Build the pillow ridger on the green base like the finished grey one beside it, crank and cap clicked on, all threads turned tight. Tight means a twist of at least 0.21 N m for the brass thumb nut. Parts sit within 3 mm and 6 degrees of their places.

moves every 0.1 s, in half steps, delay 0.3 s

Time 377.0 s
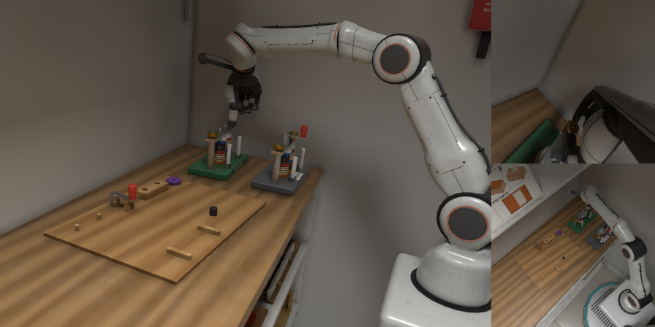C519 R492580570499600501506499600014t523540655i525589656m509562591r486558582l469559574e580515476

R503500497500498500500t500501500i499503500m500500508r500500505l500499502
R503500500500494500500m500500509r500499505l501497505
R503498500500472500500m500500509l500499504
R503498500500440500500m500500506r500500503
R503496500500426500500m500500504r500500503l501500502
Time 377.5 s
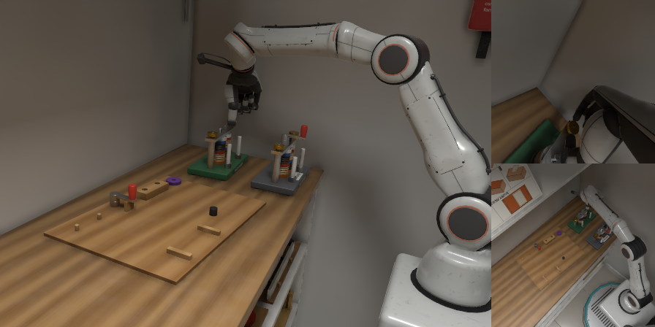C519 R492580570500600500505500600018t524537654i524593656m509561594r486558584l469558575e580515476

R501496501500428503500r500500503l501500502
R501496501500436503500r500500503l501500502
R501496501500442503500m500501501r500500503l500500502
R500496500500446503500r500500503l500500502
R501498501500448503500l500500502
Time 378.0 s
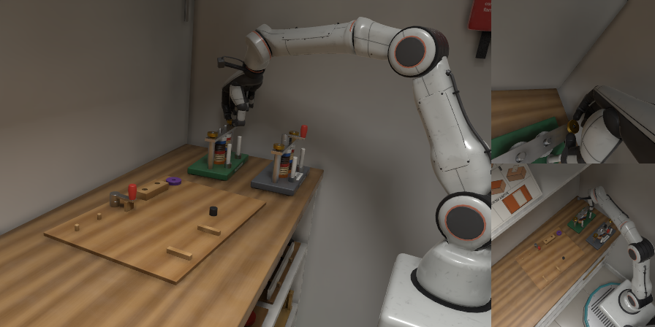C519 R492581571501600500451500587017t524539655i524594656m509561605r486557590l469557581e589510476

R501498501498448504500t501504500i501496500l501499502
R500496500497448503500t501505500
R500496500499452501500i500495500
R500498500499470501500t500498500i500495500
R500498500499486501500i499500500
